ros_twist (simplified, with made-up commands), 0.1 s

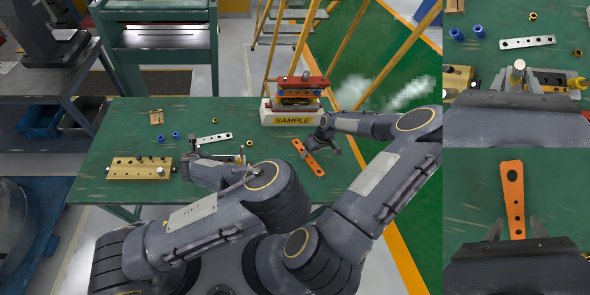R 499 -409 32, 0 1 -100, -37 93 1, 60. L 450 88 99, 67 0 -75, 0 -100 0, 43. Base. Head 0 56. Camera 44 -2 765, 56 0 -83, 0 -100 0

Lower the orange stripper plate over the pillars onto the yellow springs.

right_twist: {linear: {x: 0.001, y: 0.001, z: -0.048}, angular: {x: -0.03, y: -0.03, z: 0.00}}
right_gripper: {position: 0.060}
left_twist: {linear: {x: 0.008, y: 0.005, z: 0.173}, angular: {x: 0.00, y: 0.03, z: -0.05}}
left_gripper: {position: 0.043}
cmd_vel: {linear: {x: 0.000, y: 0.000}, angular: {z: 0.00}}
head: {pan: 0.00, tilt: 0.00}
